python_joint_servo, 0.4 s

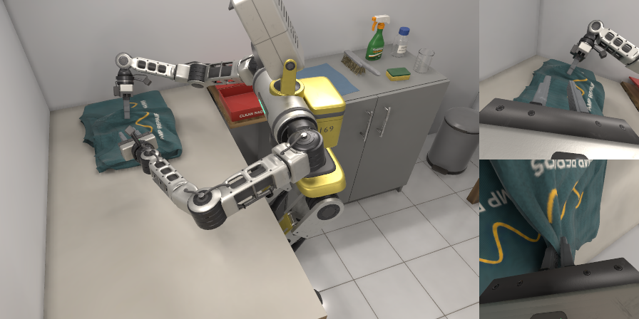R joints 59 39 -22 51 73 -101 -10, 563 -356 868, 12 52 -85, -17 85 50, 7. L joints 77 20 -92 85 -15 3 -87, 541 -136 947, 37 -92 -14, -93 -37 0, 33. Torso joints 334. Base. Camera 370 920 1748, -14 -72 -68, -98 20 -1
right.servo_j([1.030, 0.678, -0.389, 0.893, 1.279, -1.768, -0.170])
right.gripper.move(0.007)
left.servo_j([1.338, 0.353, -1.609, 1.475, -0.255, 0.048, -1.526])
left.gripper.move(0.033)
torso.move(0.334)
base.move(0.000, 0.000, 0.000)

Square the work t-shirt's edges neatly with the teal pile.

right.servo_j([1.024, 0.668, -0.362, 0.871, 1.318, -1.782, -0.166])
